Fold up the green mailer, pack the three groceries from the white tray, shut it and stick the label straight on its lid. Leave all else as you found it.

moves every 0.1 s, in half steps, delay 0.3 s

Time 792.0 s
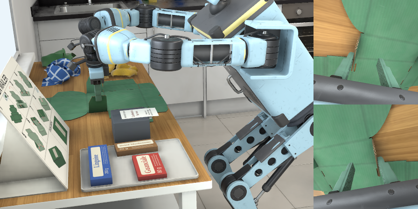C520 R428631699504597475483526595050e479578768 L438631651496597525483474595051e500580590

R504536477486500498500 L494536523514498502500
R503532487486500498500e499522507 L497534513513498503500
R501526493e500514506 L499528507509500502500
R501522496e500510497 L499522504e500508497
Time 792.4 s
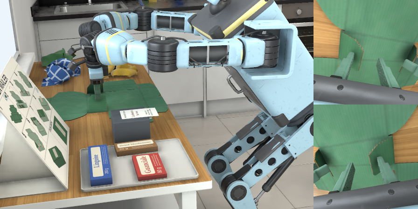C520 R430637689506595468483533593050e478583765 L436636661495595532483468593050e499586594

R500512497
R499500502 L500500500497500500500
R498474512512500502500 L502474488486500498500
R495450527526500503500 L505450473474500497500
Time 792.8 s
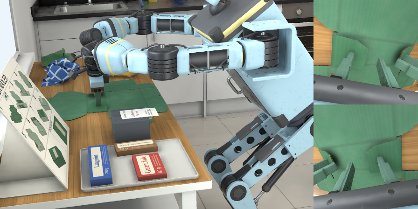C520 R430642688506593463483537591050e478586766 L436642662494593537483463591050e499588593

R491448555535500505500 L512448445468500494500
R494466579535500505500e508456509 L522464424467500493500
R526486574523500504500 L551484439477500496500
R568498559510500503500 L584498469488500498500e527476431
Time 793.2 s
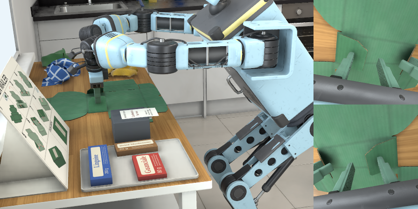C520 R429634694504597478483522596050e478579764 L437634656496598522483478596050e499581595

R594504553504500501500 L606506482e530482426
R604504556503500500500 L619506485498500499500e535490425
R612510560503500500500 L626510483e538494427
R613508561 L628508482497500497500e538490436
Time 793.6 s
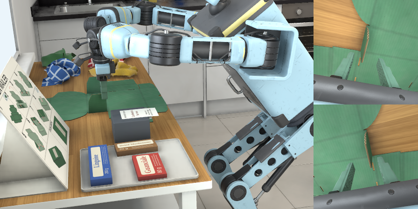C520 R438632706502599489482512598050e484574777 L449632648497599511482489598050e504575582

R612504560503500500500 L626506483e539490441
R613508561 L629510483e535494449
R589506546 L602506487500500497500
R544504522501500498500 L551502496
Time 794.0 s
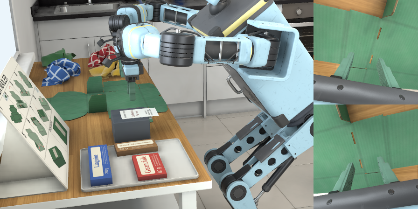C520 R465634721501600490482510598050e497576796 L479634643497600509482491598050e512574567

hold
hold
L500500500
R503520500 L504520501
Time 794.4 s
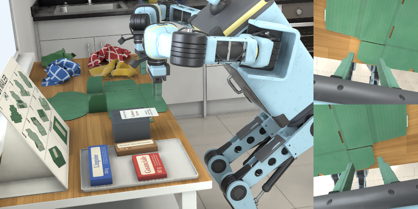C520 R477634727501600491482509598050e505578803 L492634642498600509482491598050e516573563

R506558500 L503560503498502499500
R507574501 L502574504
R504554501500502500500e499514502 L500556503
R502528494500502500500e492500494 L501528508
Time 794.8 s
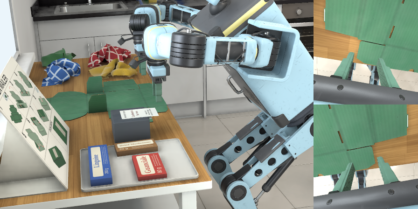C520 R477638727501600491482509598050e504580803 L493638642498600509482491598050e515576563

R503510481 L499512517
R504510477 L496512523
R504506480 L498508524
R502498486 L499498520
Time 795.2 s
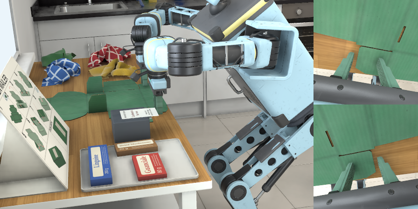C520 R478647726501600493483507598052e503581802 L493647643499600506483494598053e513580565

R502482488 L498484514e503490497
R504464483 L497466519e502480501
R506454474 L497454526e498472509
R504468483491498498500 L497466519510500503500e504488498
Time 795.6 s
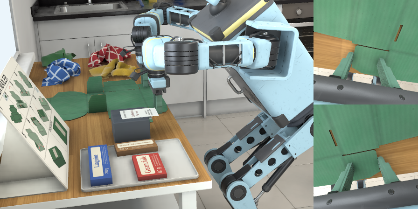C520 R478646725502600494483506598052e501580801 L492647645500600505483495598053e512579567

R500494506484498497507 L503490497516500503507e523506467
R496520520481500497500 L504520480519500503500e533526452
R495540525487500497500 L505540475514500502500
R497538510493500499500 L501538490509500502500
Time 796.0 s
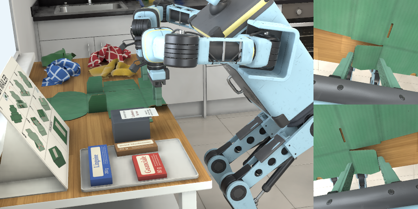C520 R478639723502600492483508598051e503578802 L492639646499600508483492598052e513576565

R501520490 L498520512
R505496478496500499500 L496496523503500500500
R504480480493500499500 L495484522507500501500
R504468480490500499500 L496468520512500502500
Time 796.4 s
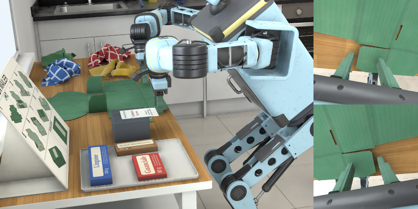C520 R477646726503599483483517597051e506582805 L493646643497599517483483597051e517581560

R506460471486500498500 L497458529515502504500
R508460462487500497500 L495458540513502503500
R508464457491500498500 L491462548509500502500
R508466450 L490464552
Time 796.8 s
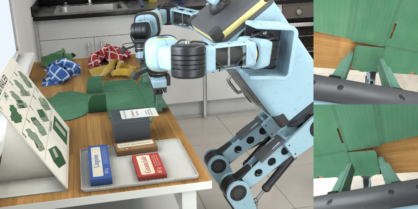C520 R478639722504598478483522596051e506581805 L492640647496598522483478596051e516580561

R509468442e461472462 L489468556503500500500e470478545
R512480439498500499500 L490480559e469480552
R510498441496500499500 L490498559504500501500
R508516447493500499500 L491516555507500501500
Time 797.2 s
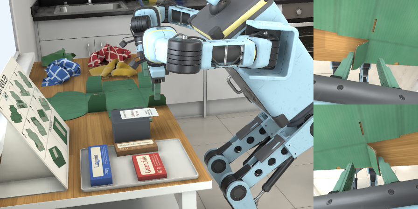C520 R480633713504597475484526595050e500577799 L491633656496597525484475595051e511576569

R508528457488500498500 L492530543512500502500
R504534470487500497500 L494536529513500503500
R503534481484500497500 L496536517516500503500
R501530490488500498500 L498530512512500502500
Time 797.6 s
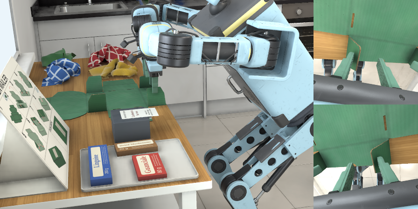C520 R482634701505596472484529594050e494577792 L488634668496596528484472594051e506578577

R501524496 L499524507
R501516496 L499516504502500501500
hold
R499488507507500501500 L501488493493500499500
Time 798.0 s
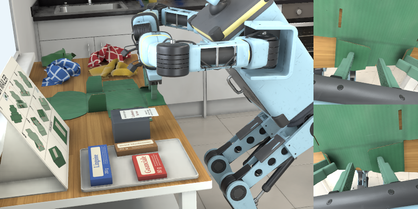C520 R483640697507593464484537592050e493581793 L488640672494593536484463592051e506584576

R497460519519500503500e493462489 L504458483480500496500e496448517
R492448540529500506500e501450490 L508446460471500494500
R489456569536500507500e510458503 L514456431465500495500
R465476575532500506500e514474509 L491476417470500496500
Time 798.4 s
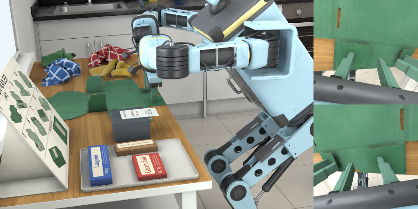C520 R482638699506595469484531594050e493579791 L488638671495595530484469594051e505580578

R428494557519500503500 L451494422480500496500
R408504551510500501500 L431502421490500497500
R413508566 L442508410
R428506583 L461506397
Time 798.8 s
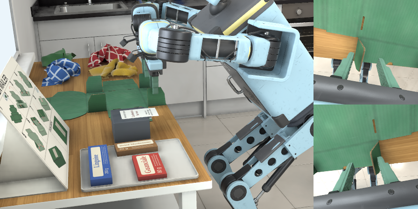C520 R474632712502599489483511598050e495573792 L485632655498599511483489598051e508572575

R438506592e534512537 L472506393e548510433
R440506593 L475506393e550508437
R440506593 L475506393e549508445
R455506572 L483506415
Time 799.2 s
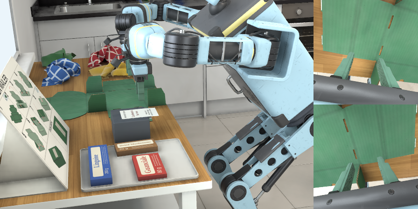C520 R459633726502600491483509598050e499576798 L476633637499600509483491598051e516575562

R479504537 L492504457
hold
hold
hold
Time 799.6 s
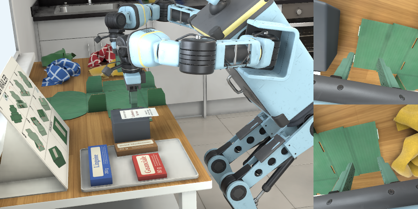C520 R449634743502600491483509598050e503578802 L471635617499600509483491598051e524577554

hold
hold
R500500497
hold
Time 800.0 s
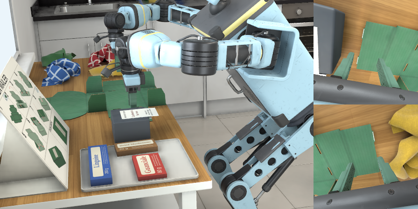C520 R449634743502600491483509598050e503578802 L471635617499600509483491598051e524577554

hold
hold
R496538507 L496538507
R494574513 L494574510500498500500
R493572512 L495572509
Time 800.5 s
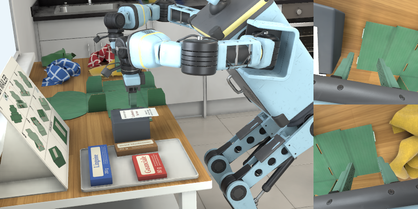C520 R449634743502600491483509598050e503578802 L471635617499600509483491598051e524577554

R496540502 L496540505
R502516488 L498518512
R505508478 L499510520e487500513
R506506477e494498492 L496508523e487498513
